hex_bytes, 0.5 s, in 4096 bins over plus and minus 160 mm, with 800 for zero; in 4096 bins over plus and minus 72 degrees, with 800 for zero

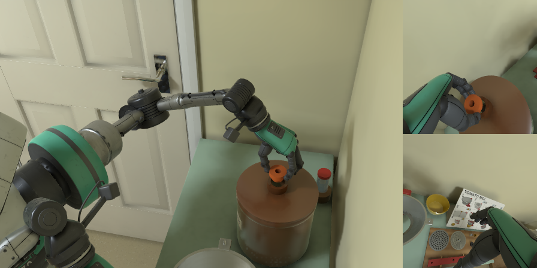R -163 713 342, 0 100 0, 76 0 -64, 96, tips 15 -12 123, 21 106 124, 4 106 125, -13 107 122, -28 104 102. L 143 834 755, 2 100 -1, -92 2 39, 34, tips 16 -20 124, 25 -69 126, 6 -69 125, -10 -43 56, -22 -42 51. Base. Camera 1109, -4 68 73, 100 5 0

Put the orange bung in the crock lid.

8008008008008008000008008008008008008008008008008008008008008008008187F28877D08247FFCC2800800800800800800800800800800800800800800800800800800
